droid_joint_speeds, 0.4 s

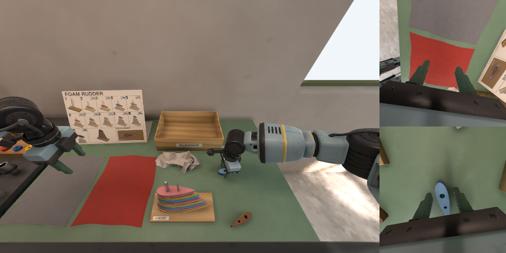R joints 100 35 -107 100 78 -69 -29, 457 -168 23, -1 1 -100, 99 11 -1, 49. L joints 133 77 -117 117 -87 84 -52, 399 402 196, 1 -1 -100, 100 0 1, 59. Torso joints 465. Base. Head 0 43. Camera 159 0 588, 73 0 -68, 0 -100 0

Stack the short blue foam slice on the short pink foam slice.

[-0.03, -0.01, -0.01, -0.03, -0.02, 0.02, 0.00, 0.56, 0.00, 0.00, 0.00, 0.00, 0.00, 0.00, 0.00, 0.46, 0.000, 0.000, 0.000, 0.000, 0.00, 0.00]
